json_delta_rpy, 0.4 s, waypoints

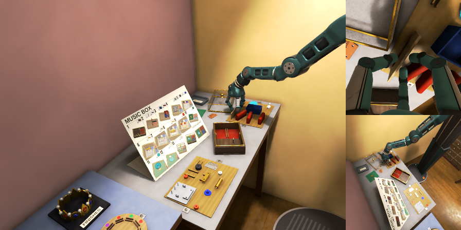R 608 -108 40, 0 0 -100, -99 -17 0, 27, tips 0 -22 153, 19 11 152, -19 11 152. Base. Camera -16 1024 734, 63 -61 -48, -73 -67 -10

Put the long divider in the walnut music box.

{"arm": {"position": {"x": -0.1, "y": 0.0, "z": -0.1}, "grip": 0.09, "thumb": {"thumb_x": 0.0, "thumb_y": 8.3, "thumb_z": 0.0}, "index": {"index_x": -6.0, "index_y": -4.1, "index_z": 0.1}, "middle": {"middle_x": 6.5, "middle_y": -4.2, "middle_z": 0.1}}}
